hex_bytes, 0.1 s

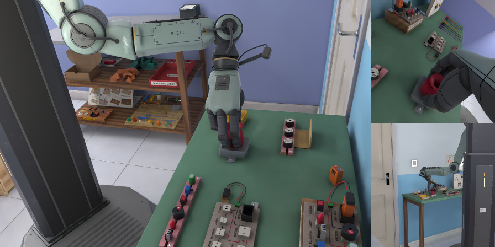R 76 483 685, 8 100 -2, -31 0 -95, 36, tips 19 28 148, 31 83 150, 8 83 150, -13 50 68. Base. Camera 529, -5 53 84, 100 10 0

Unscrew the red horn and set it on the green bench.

7F77F87FE82580164ED0F800800800800800800800800800800800800800800800
